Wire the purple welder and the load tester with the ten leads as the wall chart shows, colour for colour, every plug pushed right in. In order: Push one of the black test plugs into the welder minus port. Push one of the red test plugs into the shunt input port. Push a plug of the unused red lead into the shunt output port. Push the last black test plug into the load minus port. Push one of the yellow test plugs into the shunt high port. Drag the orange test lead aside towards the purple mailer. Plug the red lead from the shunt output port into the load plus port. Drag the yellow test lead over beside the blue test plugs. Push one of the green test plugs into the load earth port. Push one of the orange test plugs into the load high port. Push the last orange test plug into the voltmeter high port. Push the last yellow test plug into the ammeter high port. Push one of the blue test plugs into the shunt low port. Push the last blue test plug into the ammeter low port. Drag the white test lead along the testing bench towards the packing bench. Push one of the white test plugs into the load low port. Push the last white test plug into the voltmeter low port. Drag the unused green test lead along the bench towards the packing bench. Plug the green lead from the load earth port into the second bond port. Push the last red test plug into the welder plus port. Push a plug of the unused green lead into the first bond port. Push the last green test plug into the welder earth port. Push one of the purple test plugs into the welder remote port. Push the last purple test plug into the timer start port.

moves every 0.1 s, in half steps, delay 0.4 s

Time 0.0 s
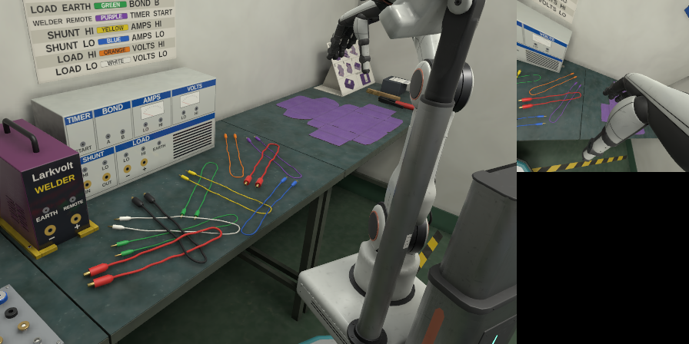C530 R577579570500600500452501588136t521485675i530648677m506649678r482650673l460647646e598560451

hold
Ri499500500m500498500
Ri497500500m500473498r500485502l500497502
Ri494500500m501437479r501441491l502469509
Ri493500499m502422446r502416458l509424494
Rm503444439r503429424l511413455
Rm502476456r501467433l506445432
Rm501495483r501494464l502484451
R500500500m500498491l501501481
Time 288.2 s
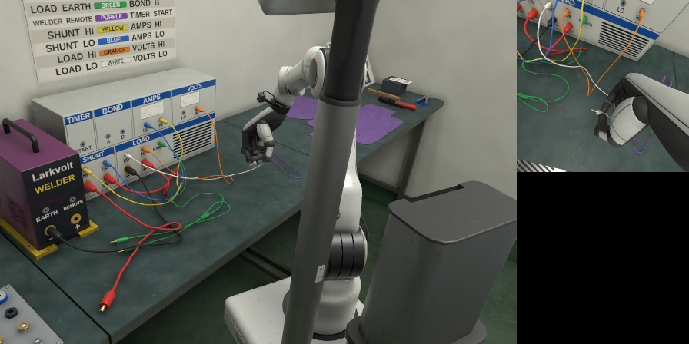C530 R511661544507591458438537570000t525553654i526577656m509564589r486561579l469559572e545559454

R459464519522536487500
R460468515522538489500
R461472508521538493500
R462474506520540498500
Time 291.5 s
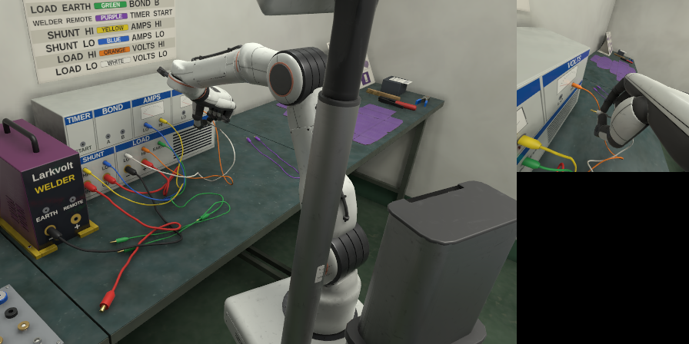C530 R470639566490595531564482575000t525553654i526578656m509565588r486561579l469560571e525558443

R476498522
R466498530
R460498533t501512494i502489494
R462498533t502515492i503487493
R469498527t502517491i503485491
R479496517t502519489i503482489
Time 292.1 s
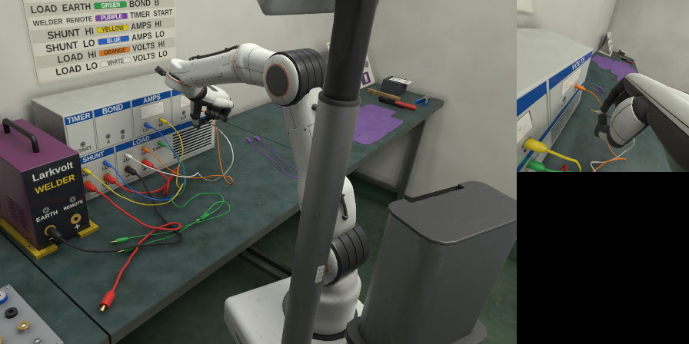C530 R467639568490595531564482575000t525553654i526578656m509564589r486561579l469559572e523560446

R488498511t502522488i503480488
R495496505t503521488i504481488
Rt502517491i502485491m500501498r500501499l500501499
Rt502513494i502488494r500501498
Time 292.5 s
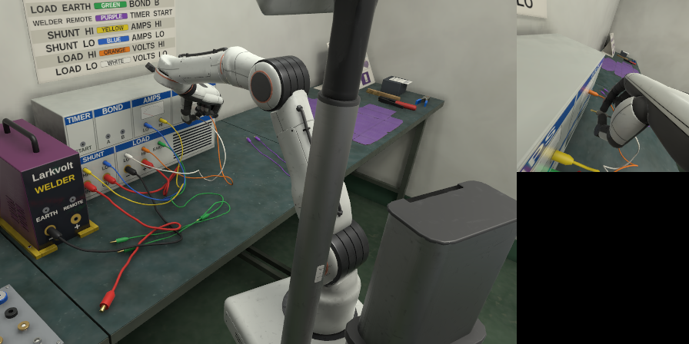C530 R459639575490595530564482575000t525553654i527578656m509564589r486561579l469559572e516566453

Rt501510494i500491495
Rt502511494m500500501r499500500
Ri498491495l501499501
hold
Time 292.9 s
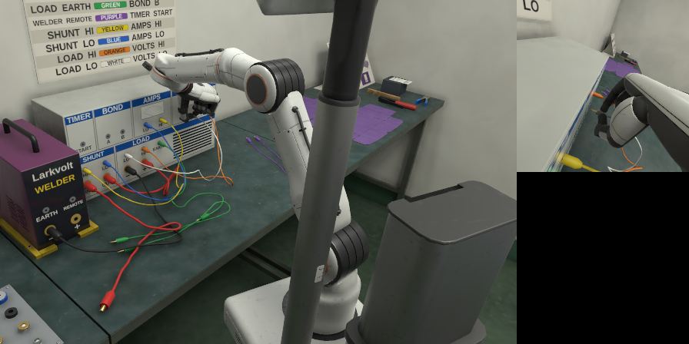C530 R457639577490595531564482575000t525553654i529577656m509564588r486561579l469560572e515567454

hold
hold
hold
R500500500
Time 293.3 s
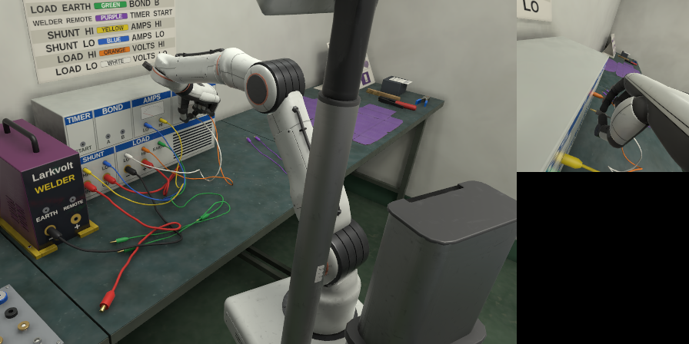C530 R457639577490595531564482575000t524553654i527578657m509565588r485562578l468560571e515567454

R496502501
R493502504
R493498506
R495496505
R495498505
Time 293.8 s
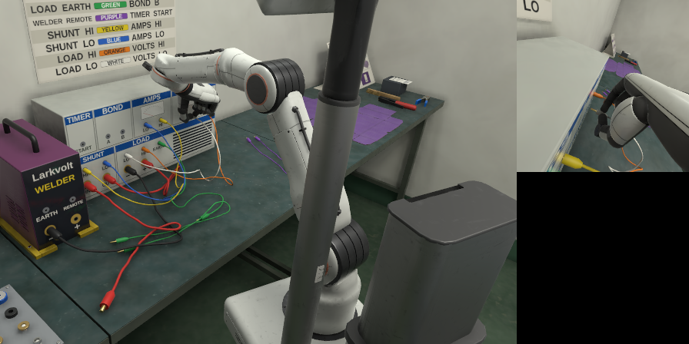C530 R457639577490595531564482575000t524553654i526578657m509565588r485562579l468560572e515567454

hold
R498498502
Rt504513493i503488493m500499501
Rt504515492i503485492
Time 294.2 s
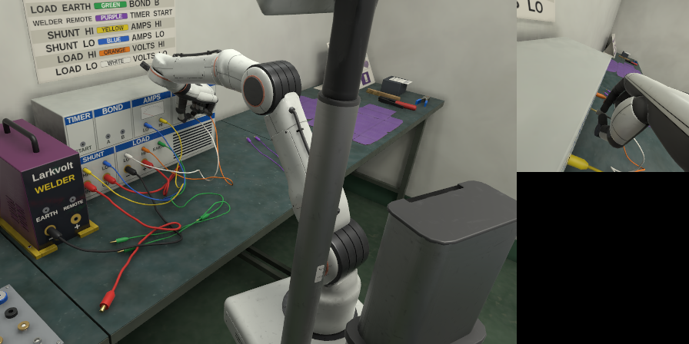C530 R455639578490595531564482575000t524553654i526578657m509565588r485562579l468560572e513569456

Rt505519490i504482489
Rt505521488i504480487
R500496498t506523487i505478486
R507496494
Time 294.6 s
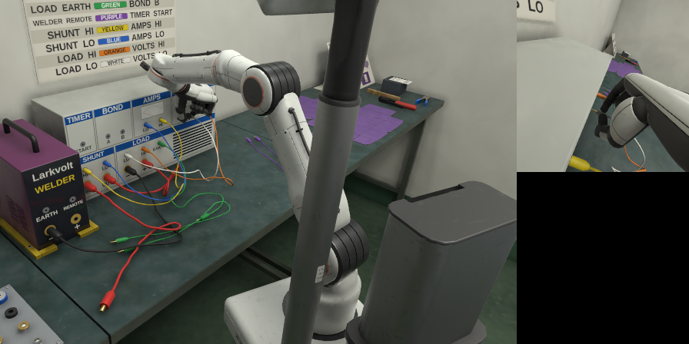C530 R455640579490595531564482575000t524553654i527578657m509564589r485562579l468560572e513569456

R512498489
R517498486t504521488i504480488m500501499
R516498488t503517491i503484491m500501498r500501499l500501499
R509496494t503513493i502488493m500501497r500501498
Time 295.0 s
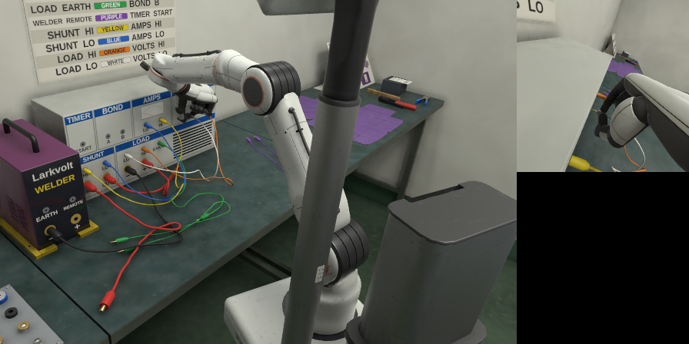C530 R455639579490594531564482575000t524553654i526578657m509564589r485562579l468560572e513569456

Rt503510495i500490495m500500499r500501499
R500498500i497491494l501499500
Ri501491495m500500502r500500501l501499501
hold
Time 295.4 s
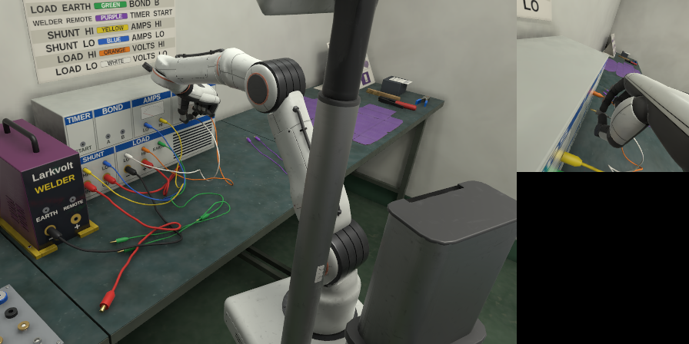C530 R457639576490594531564482575000t525553654i531577657m509565588r485562578l468560571e515567454

hold
hold
R498496500
R494494501
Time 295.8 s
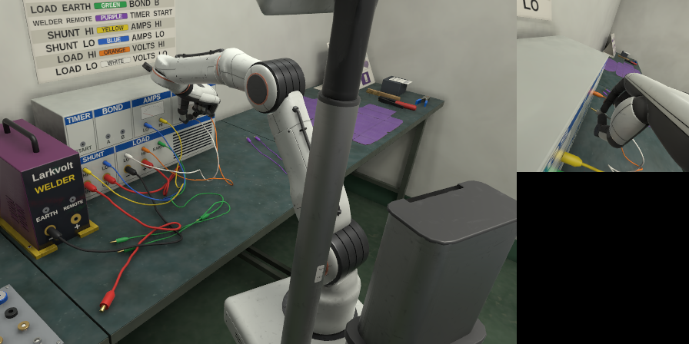C530 R457639577490595531564482575000t525552654i526577657m509565588r485562578l468560571e515567454

R493494504500498500500
R493496506
R495496505500500500500
R495498505
R497498503
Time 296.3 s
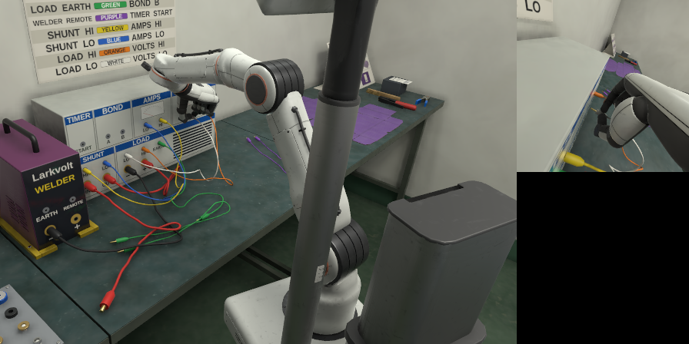C530 R456639577490595531564482575000t525552654i526577657m509565588r486562579l468560571e514567454

R498498502
Rt502514493i502488494m500499501r500499500l501500501
Rt503516491i503486492
Rt503519490i503484490
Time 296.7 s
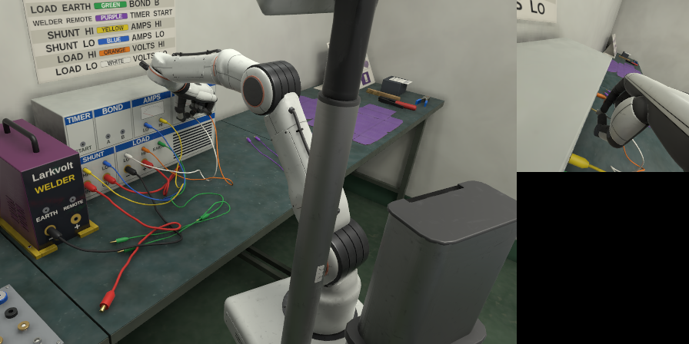C530 R454639578490595531563482575000t525552654i526578656m509565588r486562579l468560571e513569456

R498498500t504522487i504480487
R496498501t504524486i503478485
R494496499i500477484
R500496500
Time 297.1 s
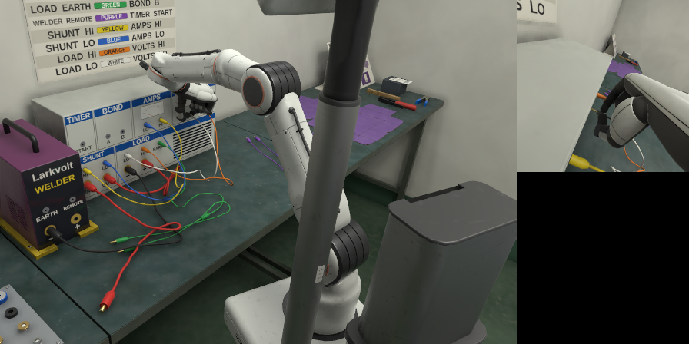C530 R454639578490595531564482575000t525553654i527578657m509564589r486561579l468560572e513569456

Rt505522487i504479487m500500499
Rt505520489i504482489
Ri504481488
Rt505522487i504479486
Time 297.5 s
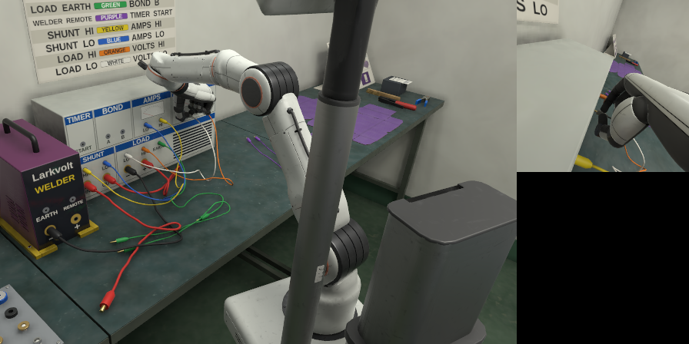C530 R453639579490595531563482575000t524553654i526578657m509564589r486561579l468560572e512570456

R500498500502500502500t506524486i505478486
R498498502503498505500
R497496503505500505500
R495496505505504505500
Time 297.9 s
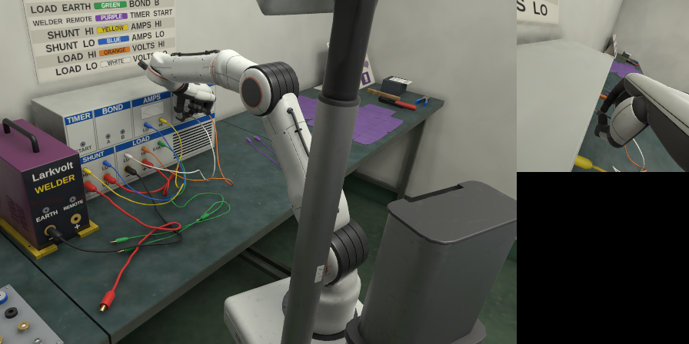C530 R453639579490595531563482575000t524553654i526578657m509564588r486561579l468560572e512570456

R493496506505506505500
R493494506503508503500
R491494508500508502500
R490496510500508502500
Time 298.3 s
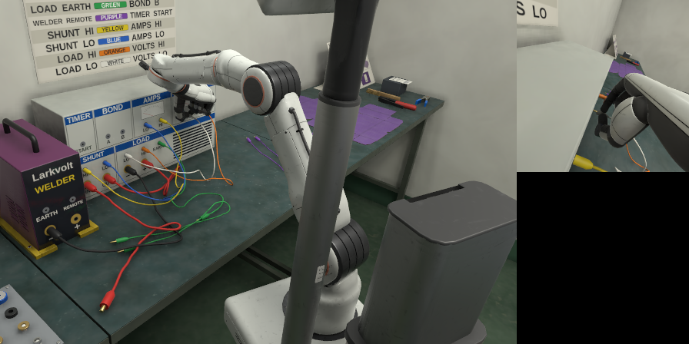C530 R453639579487593533564482575000t524553654i526578657m509564588r486561579l468560572e513569456

R490498508502508502500
R490498508502508502500
R491498508500506500500
R493498508500504500500
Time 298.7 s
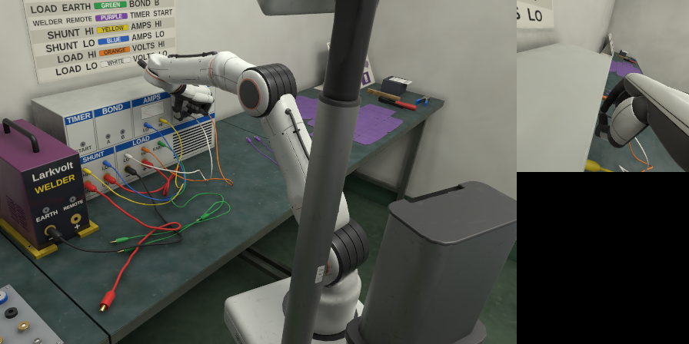C530 R451639580487593535568483571000t522553654i526578657m509564588r486561579l468560572e511571457

Rt506523486i505477484m500500501
hold
hold
hold
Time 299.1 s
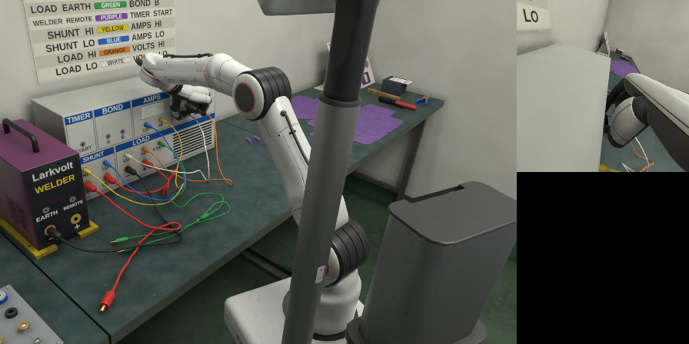C530 R450638581489593536572483567000t522554654i526578657m509564588r486561579l468560572e509573459

hold
hold
hold
hold
